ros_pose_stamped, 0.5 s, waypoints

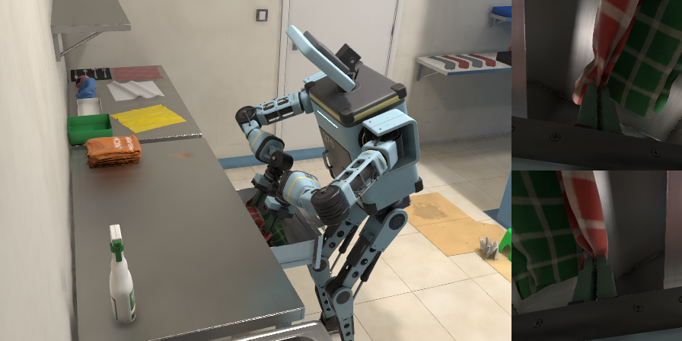R 398 -69 824, 50 0 -86, 86 2 50, 4. L 402 115 824, 39 0 -92, -92 0 -39, 3. Base. Camera 975 1583 1887, -29 -84 -46, -95 31 3
right_pose: {position: {x: 0.3978, y: -0.0693, z: 0.8236}, orientation: {x: 0.678, y: 0.688, z: 0.182, w: 0.186}}
right_gripper: {position: 0.0036}
left_pose: {position: {x: 0.4021, y: 0.1145, z: 0.8238}, orientation: {x: -0.694, y: 0.692, z: -0.140, w: 0.138}}
left_gripper: {position: 0.0034}
base: {forward: 0.0000, left: 0.0000, turn_left: 0.000}

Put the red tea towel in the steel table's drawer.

right_pose: {position: {x: 0.3733, y: -0.0698, z: 0.8069}, orientation: {x: 0.695, y: 0.705, z: 0.098, w: 0.102}}
right_gripper: {position: 0.0005}
left_pose: {position: {x: 0.3768, y: 0.1144, z: 0.8072}, orientation: {x: -0.705, y: 0.703, z: -0.065, w: 0.065}}
left_gripper: {position: 0.0014}
base: {forward: -0.0001, left: 0.0003, turn_left: 0.000}
